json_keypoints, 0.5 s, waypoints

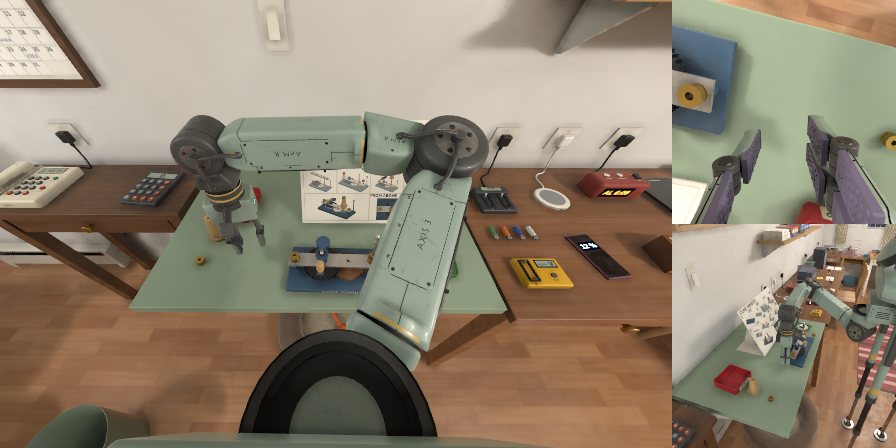R 549 210 117, 1 1 -100, -23 97 0, 40. Base. Head 1 49. Camera 234 1 543, 66 1 -75, 1 -100 0
{"arm": {"points": [547.8, 208.7, 237.2, 555.9, 180.2, 117.0, 542.0, 239.0, 117.3]}, "base": [0.0, 0.0, 0.000], "head": [0.015, 0.854]}

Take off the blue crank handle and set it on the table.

{"arm": {"points": [539.8, 49.6, 256.4, 539.8, 18.1, 136.5, 539.9, 80.2, 136.3]}, "head": [0.013, 0.854]}
